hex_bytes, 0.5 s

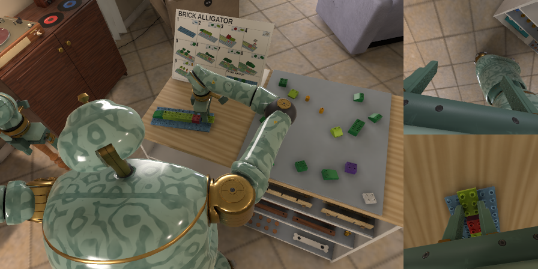R -69 816 649, 1 100 0, -24 0 -97, 24. L -576 661 428, 0 100 0, 100 0 -4, 110. Base. Camera 857, -9 82 56, 99 11 0

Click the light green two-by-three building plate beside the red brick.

76D80C888800800800FF2800800800800800800000800800800
